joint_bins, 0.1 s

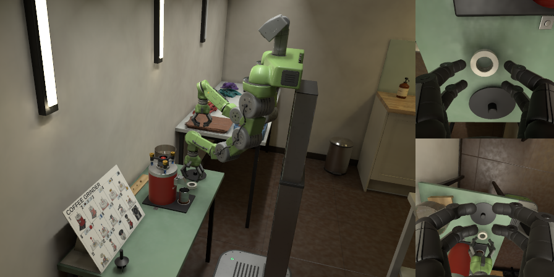R joints 28 -6 67 53 118 150 -101, 471 -406 998, 0 0 -100, -98 -21 0, 20, tips 19 -18 131, 18 18 130, -18 18 130, -18 -18 130. L joints -40 12 21 53 149 104 6, 430 -110 789, -1 -3 -100, 100 -4 -1, 57, tips 19 37 146, 18 -37 147, -18 -37 146, -18 37 146. Torso joints 794. Base. Camera -53 1595 1811, 21 -89 -40, -96 -26 7

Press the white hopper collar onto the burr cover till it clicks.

128 128 128 128 128 128 128 41 128 128 128 128 128 128 128 128 128 128 128 128 128 129 126 126 129 125 131 116 128 128 128 128 128 128 128 128 128 128 128 128 128 128 128 128
